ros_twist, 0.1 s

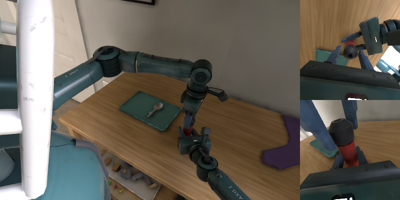R 534 27 44, 56 79 -25, 81 -58 0, 35. L 526 14 115, 0 0 -100, -95 -30 0, 56. Base. Camera 91 -214 593, 54 55 -64, 73 -68 2

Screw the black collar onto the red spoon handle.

right_twist: {linear: {x: 0.001, y: -0.003, z: 0.001}, angular: {x: 0.00, y: 0.03, z: -0.25}}
right_gripper: {position: 0.025}
left_twist: {linear: {x: 0.000, y: 0.000, z: 0.000}, angular: {x: 0.00, y: -0.01, z: 2.28}}
left_gripper: {position: 0.056}
cmd_vel: {linear: {x: 0.000, y: 0.000}, angular: {z: 0.00}}
